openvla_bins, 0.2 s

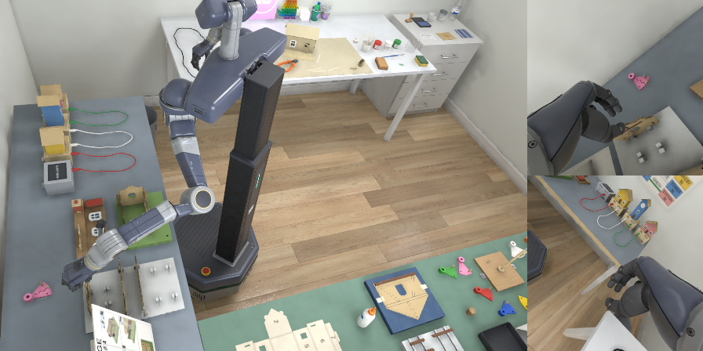R -324 -559 2052, -20 68 70, -78 32 -54, 17, tips 15 31 124, 24 63 126, 6 63 125, -10 40 66, -21 40 59. L -579 333 1266, -17 65 75, 94 -13 32, 18, tips 15 -30 125, 23 -63 125, 6 -63 125, -10 -41 66, -22 -39 59. Base. Camera 2147, 17 -65 -74

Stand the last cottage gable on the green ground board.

128 128 128 128 128 128 45 128 128 128 128 128 128 128 128 128 128 128 128 128 128 128 128 128 128 128 128 128 48 128 128 128 128 128 128 128 128 128 128 128 128 128 128 128 128 128 128
